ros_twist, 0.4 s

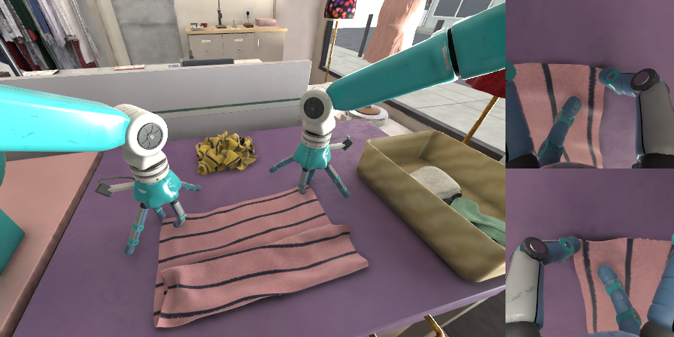R 525 -262 820, -1 0 -100, -71 70 1, 28, tips 0 -21 123, 96 0 108, 0 20 123, -96 0 108. L 503 73 821, 1 0 -100, 70 71 1, 28, tips 0 20 123, 94 0 111, 0 -21 123, -96 0 109. Base. Head -15 38. Camera 160 -22 1197, 76 -20 -62, -26 -97 0

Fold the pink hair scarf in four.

right_twist: {linear: {x: 0.000, y: 0.001, z: -0.020}, angular: {x: 0.00, y: 0.00, z: 0.00}}
right_gripper: {position: 0.028}
right_thumb: {thumb_x: 0.000, thumb_y: 0.000, thumb_z: 0.000}
right_index: {index_x: 0.000, index_y: 0.000, index_z: 0.000}
right_middle: {middle_x: 0.000, middle_y: 0.000, middle_z: 0.000}
right_ring: {ring_x: 0.000, ring_y: 0.000, ring_z: 0.000}
left_twist: {linear: {x: -0.002, y: -0.001, z: -0.020}, angular: {x: 0.00, y: 0.00, z: 0.00}}
left_gripper: {position: 0.028}
left_thumb: {thumb_x: 0.000, thumb_y: 0.000, thumb_z: 0.000}
left_index: {index_x: 0.000, index_y: 0.000, index_z: 0.000}
left_middle: {middle_x: 0.000, middle_y: 0.000, middle_z: 0.000}
left_ring: {ring_x: 0.000, ring_y: 0.000, ring_z: 0.000}
cmd_vel: {linear: {x: 0.000, y: 0.000}, angular: {z: 0.000}}
head: {pan: 0.00, tilt: 0.00}
